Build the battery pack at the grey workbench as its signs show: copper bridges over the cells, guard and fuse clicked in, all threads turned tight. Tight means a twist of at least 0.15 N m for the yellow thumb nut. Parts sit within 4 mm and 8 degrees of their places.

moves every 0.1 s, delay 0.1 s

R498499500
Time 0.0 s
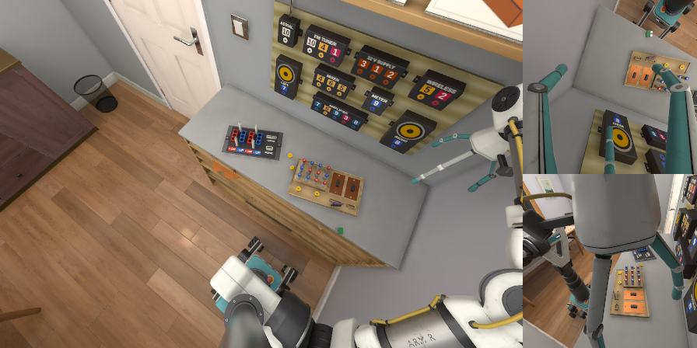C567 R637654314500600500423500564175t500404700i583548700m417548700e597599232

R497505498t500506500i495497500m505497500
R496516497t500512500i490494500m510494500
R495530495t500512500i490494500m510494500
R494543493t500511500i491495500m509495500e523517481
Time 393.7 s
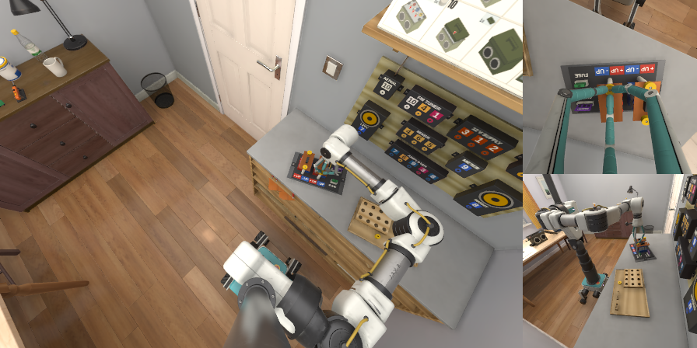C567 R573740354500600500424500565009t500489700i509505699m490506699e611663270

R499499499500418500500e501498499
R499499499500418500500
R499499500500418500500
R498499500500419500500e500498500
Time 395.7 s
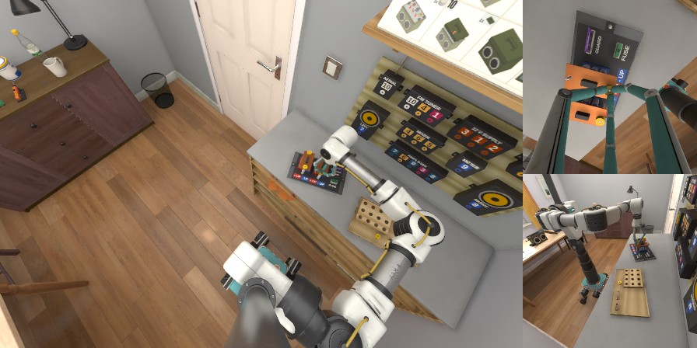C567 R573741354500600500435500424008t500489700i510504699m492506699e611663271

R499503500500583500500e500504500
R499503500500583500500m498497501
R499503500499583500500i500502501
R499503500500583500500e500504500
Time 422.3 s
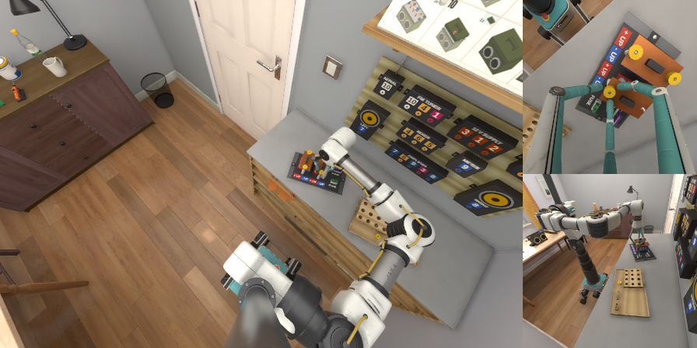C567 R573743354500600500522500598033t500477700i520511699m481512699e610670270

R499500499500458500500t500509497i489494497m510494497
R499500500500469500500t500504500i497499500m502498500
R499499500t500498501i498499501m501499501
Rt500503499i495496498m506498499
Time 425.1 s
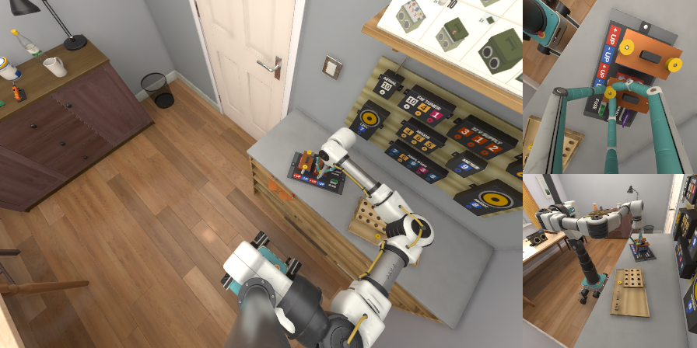C567 R573744354500600500555500584017t500486697i515502698m491512698e610671270

Rt501514495m510472490
hold
hold
Rt501507498i487498496m508490496
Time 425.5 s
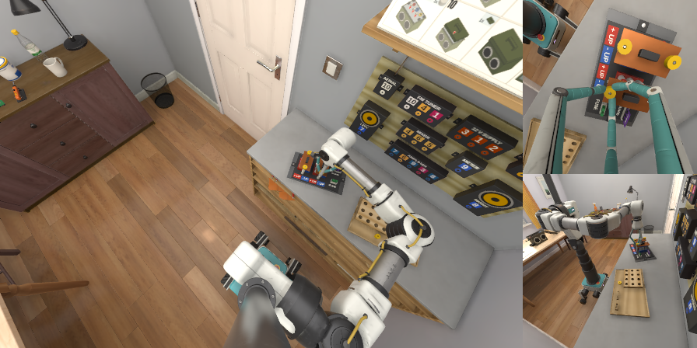C567 R573744354500600500556500583017t500485697i515502698m490511698e610671270

Rt500501500i500499500m501500500
Rt500499500i500501500m499500500
Rt500499500i500502500m497500500
Rt500498500i500503500m497500500
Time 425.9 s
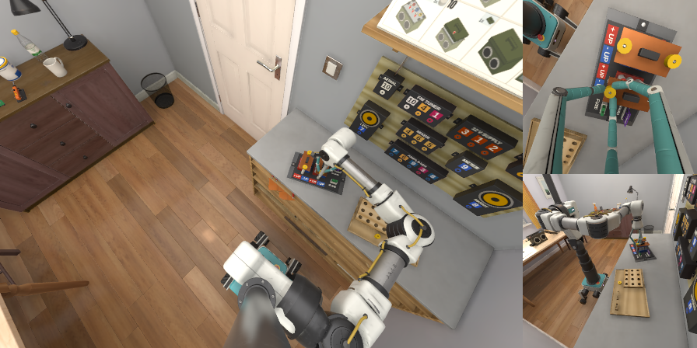C567 R573744354500600500557500582021t500483698i517502698m489513698e610671270

Rt500498500i501503500m497500500
Rt500498500i502503500
Rt500499500m498501500
Rt500499500i502503500m497500500
Rt500498501i501505501m495499501
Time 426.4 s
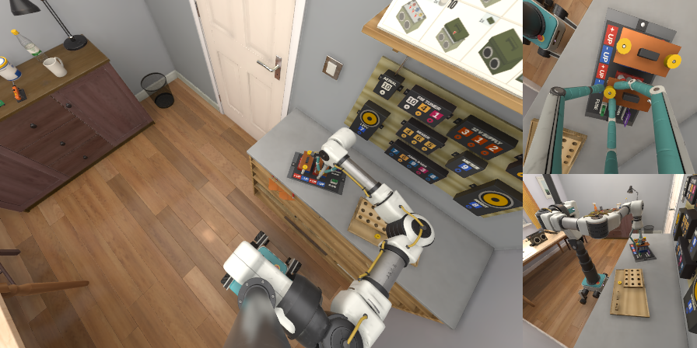C567 R573744354500600500557500582026t500481698i519505698m487514698e610671270

R499493499500499500500t500498501
R499480498500496500500t500498501i500503501m497499501
R507471490500488500500i500502501m498499501
R518470475500476500500
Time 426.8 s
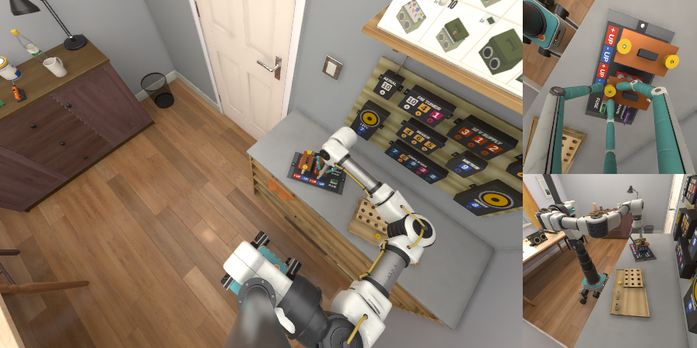C567 R573740353500600500554500584031t500478699i520510699m481512699e611669269

R531477460500466500500t500499500
R540486449500459500500
R544493444500456500500e537494443
R545498442499454500500
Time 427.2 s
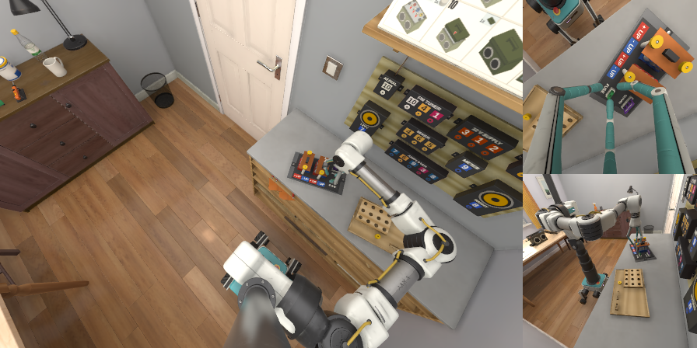C567 R585734339500600501517499599032t500478699i520511700m481511699e622666255

R545501442499454499500
R545502442499454499500
R545502442499454500500
R546501442499454500500
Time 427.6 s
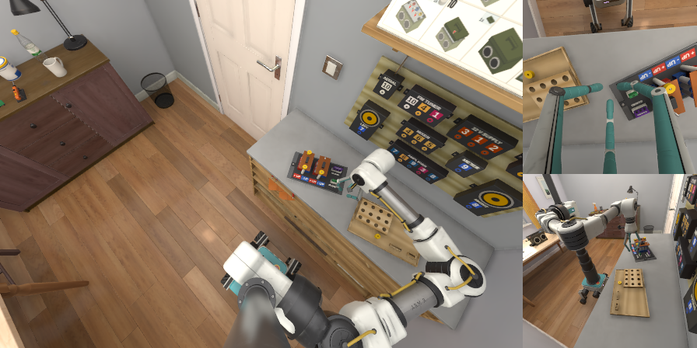C567 R599735322500600501467499595032t500478699i520511700m481511699e631665235

R546501442499454500500e515496432
R546502441499454500500e511496432
R545502441499454499500e507496433
R545502441500453499500e503496433
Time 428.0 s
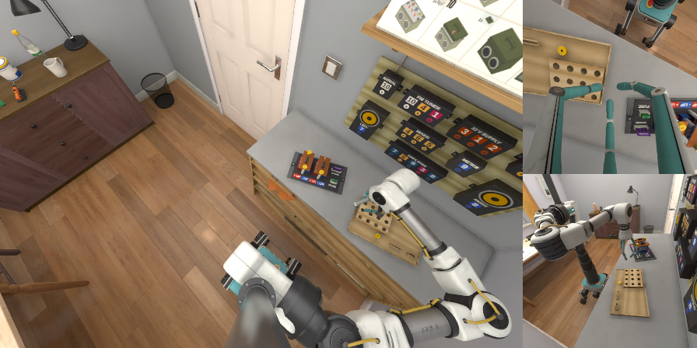C567 R614736304500600500426500567032t500478699i520511700m481511699e635665214

R545503442500453499500e500495432
R546505442500453500500
R541515448499457500500
R532529458499462500500
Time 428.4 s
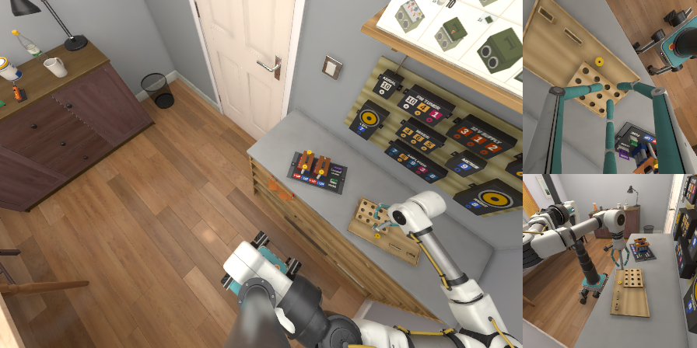C567 R628738286500600501403500524032t500478699i520511700m481511699e634663194

R521539471499471499500
R512540485500482499500
R505532493
R500520497
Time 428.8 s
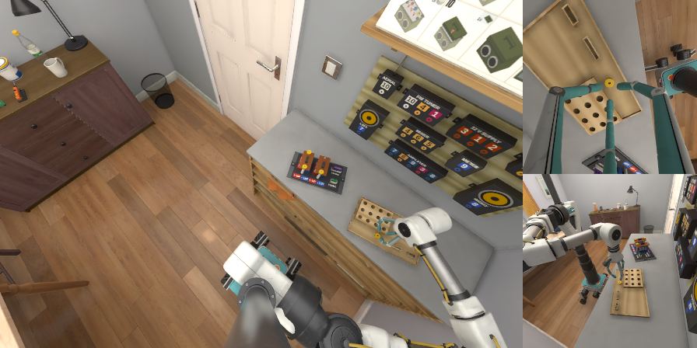C567 R634750279500600500400500499032t500477699i520511700m481511699e632667188

hold
R498502500
hold
hold
R499509500
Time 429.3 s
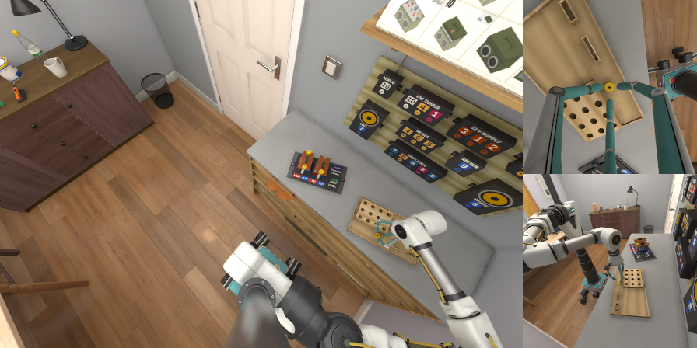C567 R634752279500600500400500498032t500477699i520511700m481511699e632668187

R499519500
R499525500
R499524501
R499516500
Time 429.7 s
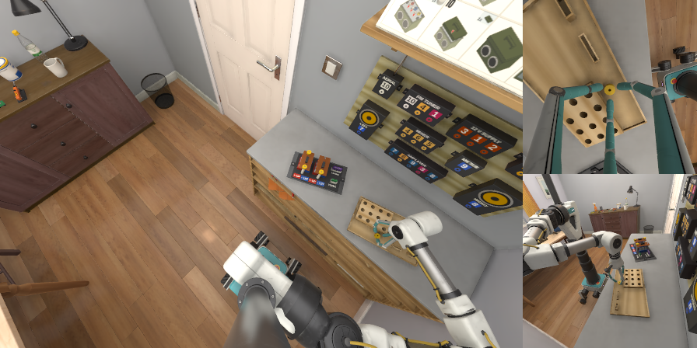C567 R634758279500600500400500498032t500477699i520511700m481511699e632670188

R499509500500500500500
hold
Rt500502500i497499500m502498500
Rt500504500i495498500m504497500
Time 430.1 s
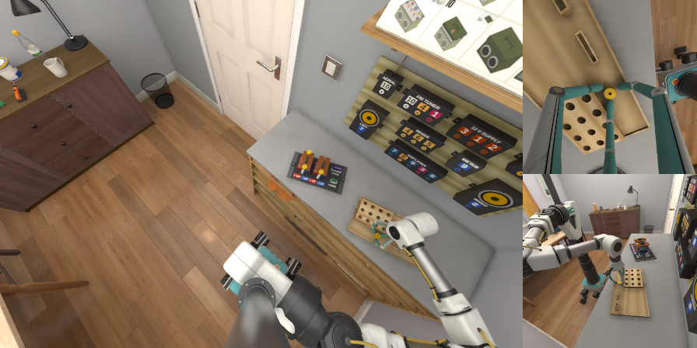C567 R634762279500600500400500498032t500478699i520511700m481511699e632671189

Rt500504500i495498500
Rt500504500i495497500m504498500
Rt500504500i495497500m504498500
Rt500504500i495497500m504498500
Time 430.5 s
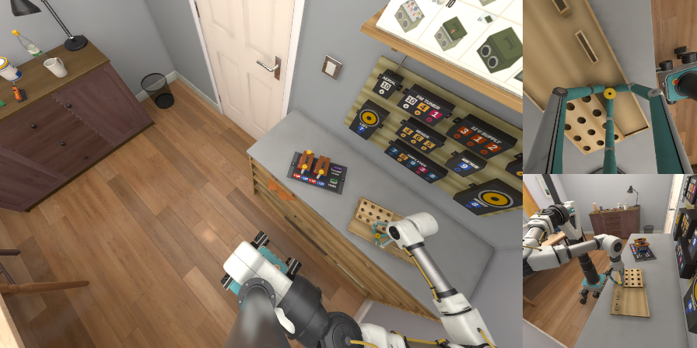C567 R634762279500600500400500498021t500483699i514508700m485508700e632671189

Rt500502499i496498498m503498498
Rt500505498i491495496m509495496
Rt500509497i486492494m514493495
Rt500510496i485492494m514493495
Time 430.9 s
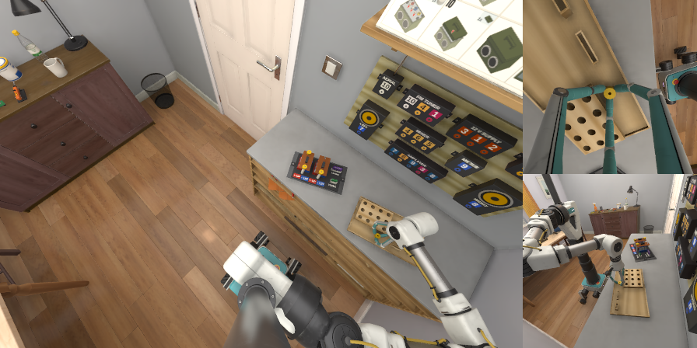C567 R634762279500600500400500498018t500484699i513508699m486507699e632671189

Rt500510497
Rt500509497
Ri485491494
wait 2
R498493500
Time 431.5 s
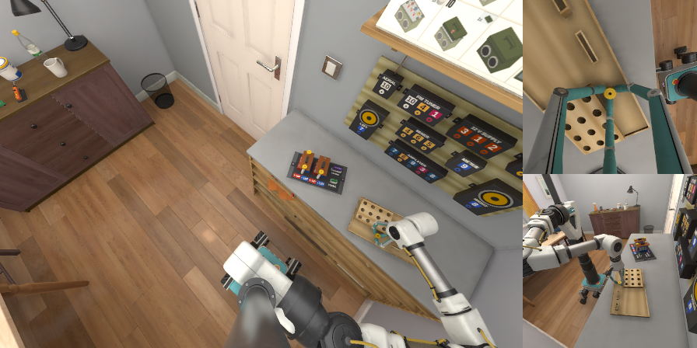C567 R634762279500600500400500498018t500485698i513508699m486507699e632671189

R498486500
R498475500
R498465500e501485497
R498452501500498500500
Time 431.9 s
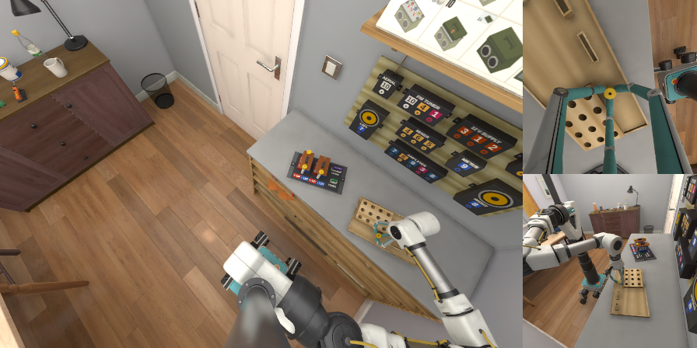C567 R634757279500600500400500498018t500485698i513508699m486507699e632669188

R496442505500495500500
R487445520500487500500
R477456538500479499500m514494495
R468471554499472499500
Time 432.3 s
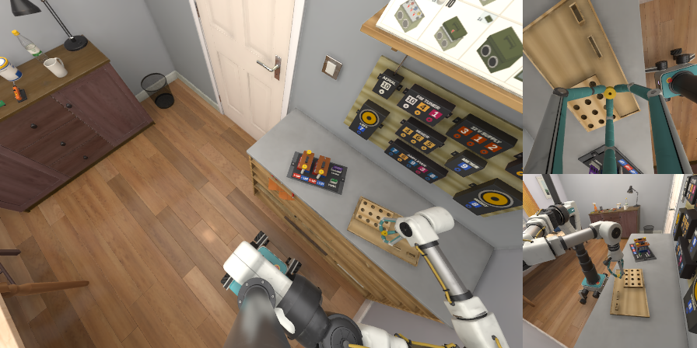C567 R632741282500600501400500490018t500485698i513508699m486507699e633664192

R463483563499469499500
R461490566499468499500e501499569
R460494567500468499500e497499569
R460495567500468499500e493497569
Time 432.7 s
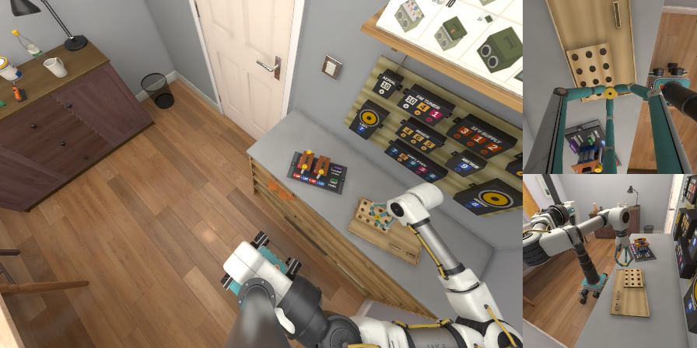C567 R623736298501600500407501463018t500485698i513508699m487508699e634664208

R460496567500468499500
R460495567500468500500
R460495567500468500500
R460495567500468500500
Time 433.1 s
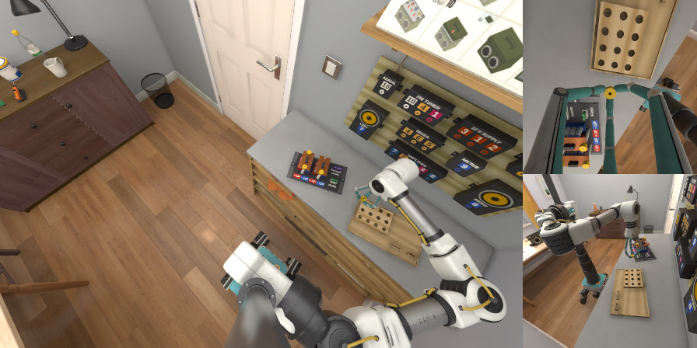C567 R610735322502600499429501430018t500485698i513508699m487508699e630663236

R460495567500468499500
R460496567500468499500
R460496567501468499500e462496565
R460496567500468499500e457494562
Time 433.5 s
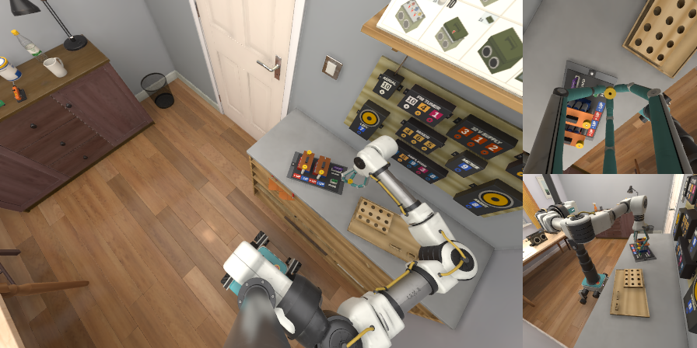C567 R598734343502600499457500410018t500485698i513508699m487508699e620663258

R460496566500468499500
R461499565500468499500
R463504561500470499500
R470511549501474499500
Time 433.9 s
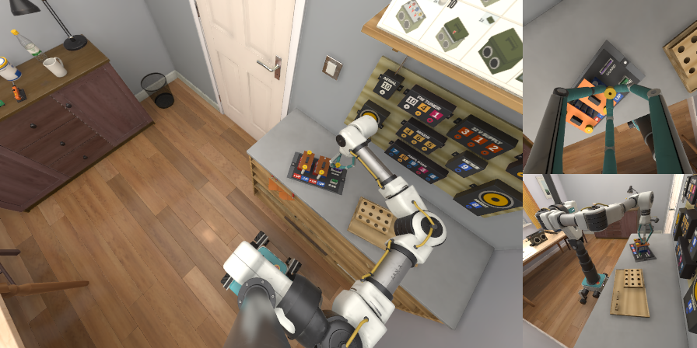C567 R587733364503600499491499400018t500485698i513508699m487508699e604661277

R478517534501479499500
R487515519501487499500
R494508509501493499500
hold
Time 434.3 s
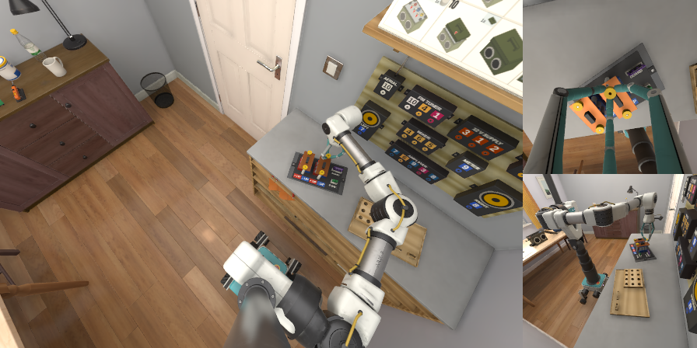C567 R581737374503600499511499401018t500485698i513508699m487508699e596663283

hold
hold
Rt500508498m514495496
R499500499
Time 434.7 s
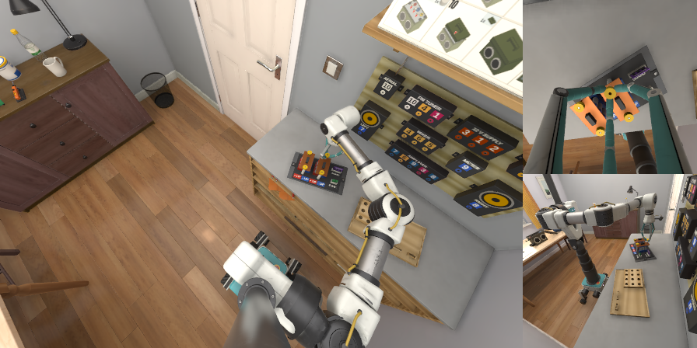C567 R581738375504600500514500401018t500485698i513508699m487508699e595664284

R499502499500500501500
R498504500
R498505500
R498505500500500501500
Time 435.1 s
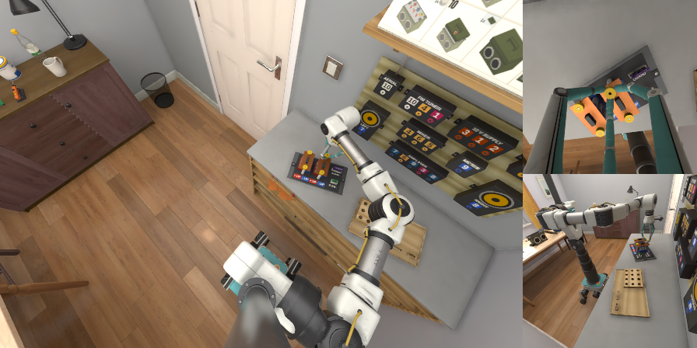C567 R581739375503600500514500401018t500484699i514507699m487508699e595665284

R498505499
R499504499
hold
Ri484493494m513494495
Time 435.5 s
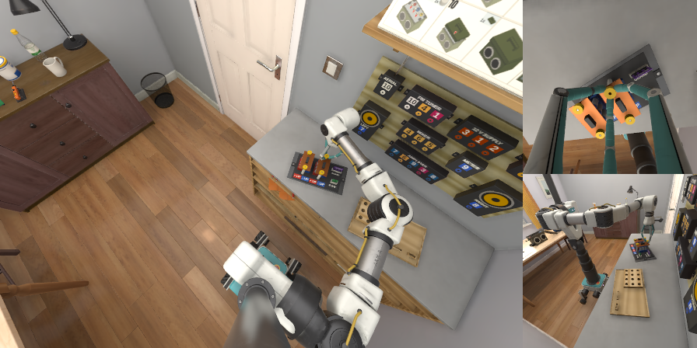C567 R581741375502600500514500401018t500485699i514507699m487508699e595666284

hold
hold
R499503500
R498506500
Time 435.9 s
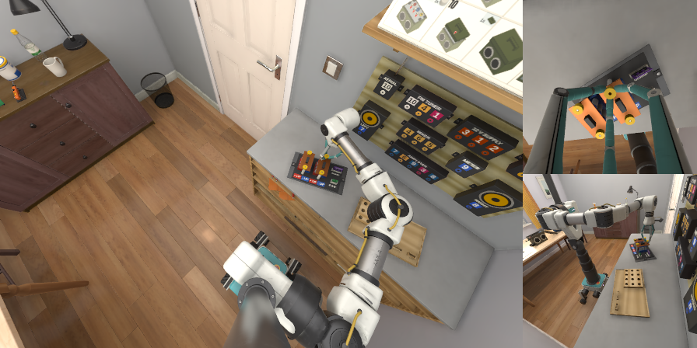C567 R581741375502600500514500401018t500485699i513508699m487508699e595666284

R498508500
R499506500500504500500
R499503500500524500500e497500501
R499500500501548499500
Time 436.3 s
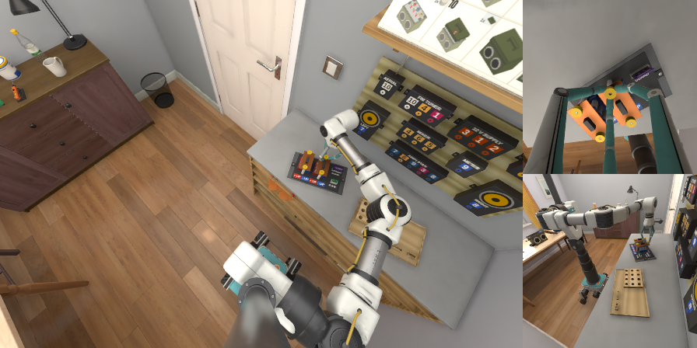C567 R581743375502600500508500400018t500485699i513508699m487508699e595667284

R499500501500567499500
R499500501500576500500
R499500500500579500500e494503504
R499500500500580500500
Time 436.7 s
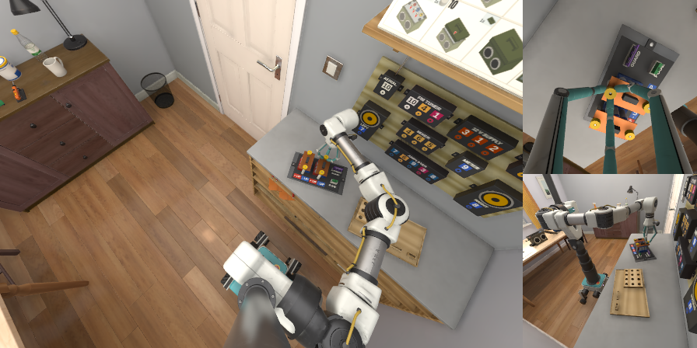C567 R581743375502600499437500422018t500485698i514508699m487508699e594668285

R499500500500581500500
R499500500500581500500
R499500499500581500500e498505502
R499500499500581500500
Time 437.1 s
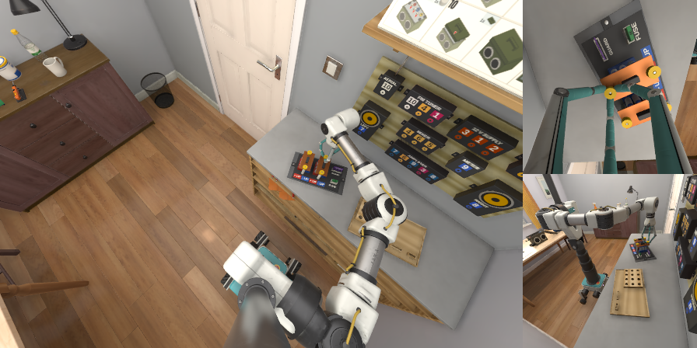C567 R581744375500600498400500498018t500485699i514508699m487508699e593669285

R499500499500581500500
R499500499500581500500e501504500
R499500499500581500500
R498500499500581500500
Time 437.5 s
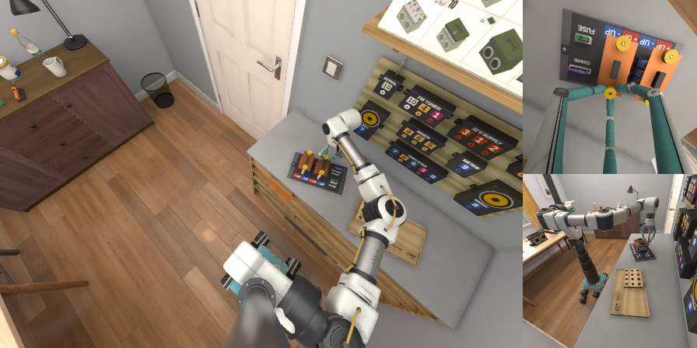C567 R581744375498600499434500576018t500485699i514508699m487508699e594670284

R498500499500581500500e502506498
R498500499500582500500
R498500499500582500500
R498500499500581500500e502507497
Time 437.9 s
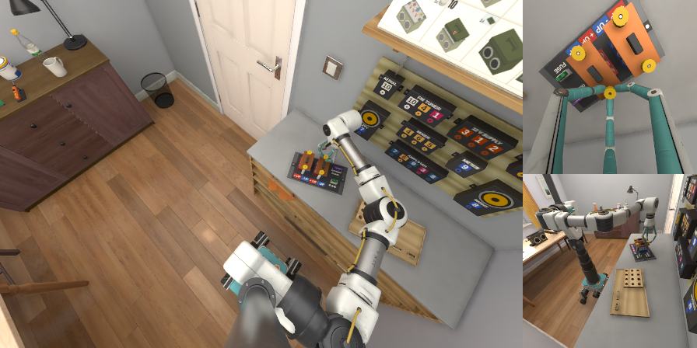C567 R581744375498600500517500599018t500485699i513508699m487508699e595672283

R498500500500581500500
R498500500500581500500
R498500500500581500500e499508499
R498500500500581500500
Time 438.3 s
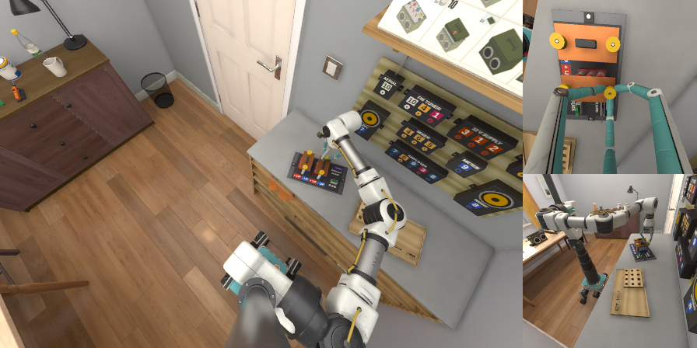C567 R581744375499600502586500551018t500485699i513508699m487508699e595675283

R498500500501581500500
R498500501501581500500e496509501
R498500501500582500500
R498500501500578500500
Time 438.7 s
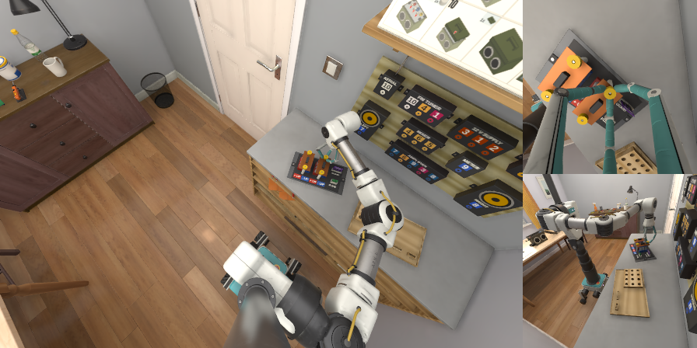C567 R581744375500600502597500477018t500485699i513508699m487508699e595677282

R498500501500557500500
R498500501500533499500
hold
hold
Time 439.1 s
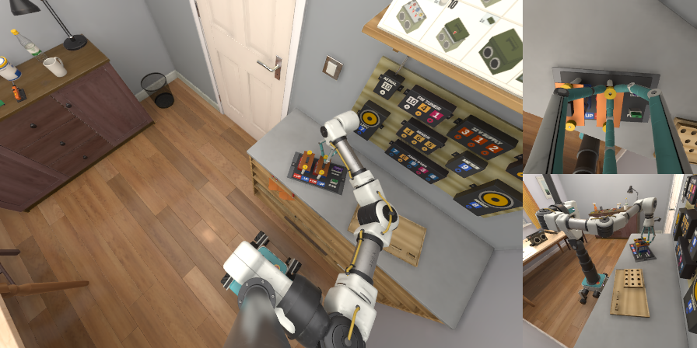C567 R581744375502600502567500426018t500485699i513508699m487508699e593680283

R499500500
hold
R499500500500500500500t500506499i488493496m510495497
Rt500502500i496498499m503498499
Rt500499500i501500500m499500500
Ri501501500m499501500
Rt500498500i501501500m498501500
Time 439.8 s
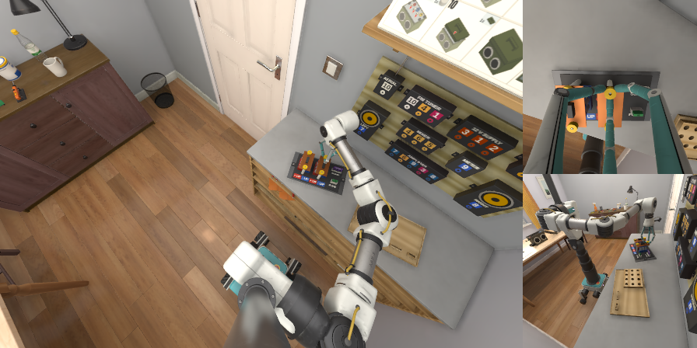C567 R581744375502600501565500424021t500483699i515510700m485509699e593680283

Rt500498500i502501500
Rm498502501
Rm497502501
R498499499
R498493499
R498486499m496502501e502491501
R499484499500499501500m496502501
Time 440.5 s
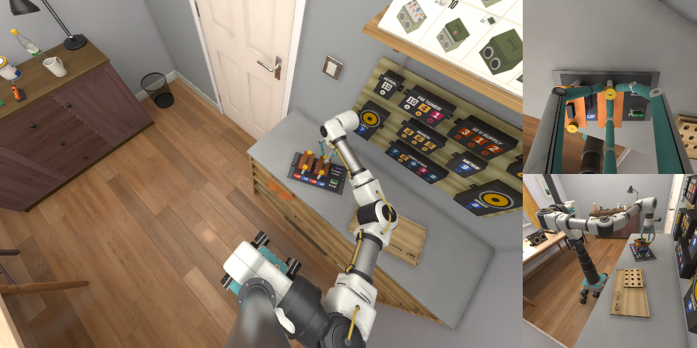C567 R581743375502600501565500424024t500482699i516510700m485509699e593679283

R500486499499495501500
R500492499498475501500t500499500i501500500m501500500
R499496500498452501500t500501501i498498500m502499500
R499498500499433500500t500503501i496497500m507496500e500490502
